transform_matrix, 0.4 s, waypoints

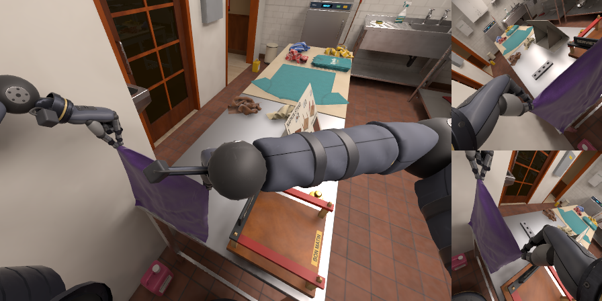R 364 122 327, -1 15 -99, 93 37 5, 0, tips 13 43 125, 20 51 126, 6 45 63, -10 43 56, -22 42 51. L 440 426 329, 2 -8 -100, -89 46 -6, 0, tips 16 -39 126, 19 -51 126, 6 -45 63, -10 -43 56, -22 -42 50. Base. Head 14 45. Camera 129 20 692, 69 17 -71, 24 -97 0
right matrix: -0.368 0.930 -0.006 0.364 0.919 0.365 0.148 0.122 0.140 0.049 -0.989 0.327; gripper: 0.000; thumb: 0.013 0.043 0.125; index: 0.020 0.051 0.126; middle: 0.006 0.045 0.063; ring: -0.010 0.043 0.056; little: -0.022 0.042 0.051
left matrix: -0.461 -0.887 0.021 0.440 -0.885 0.458 -0.085 0.426 0.065 -0.058 -0.996 0.329; gripper: 0.000; thumb: 0.016 -0.039 0.126; index: 0.019 -0.051 0.126; middle: 0.006 -0.045 0.063; ring: -0.010 -0.043 0.056; little: -0.022 -0.042 0.050
base: 0.000 0.000 0.000
head: 0.245 0.784

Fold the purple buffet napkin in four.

right matrix: -0.328 0.945 0.019 0.408 0.937 0.322 0.133 0.111 0.120 0.061 -0.991 0.290; thumb: 0.016 0.056 0.120; index: 0.019 0.037 0.120; ring: -0.011 0.043 0.055
left matrix: -0.434 -0.900 0.040 0.484 -0.900 0.431 -0.062 0.420 0.039 -0.063 -0.997 0.290; thumb: 0.017 -0.056 0.120; index: 0.019 -0.037 0.120; little: -0.021 -0.042 0.050
